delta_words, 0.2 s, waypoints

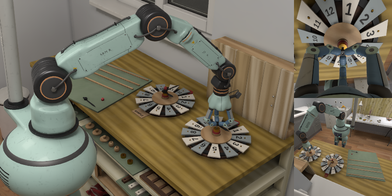R 283 899 1295, 0 100 0, -3 0 -100, 11, tips 0 -15 131, 12 6 131, -12 6 131. Base. Camera 974, 0 51 86, 100 0 0

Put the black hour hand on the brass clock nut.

R left 1 up 1 away 1 tipright 1 close 11t500505497i491496495m509495494 B500500500
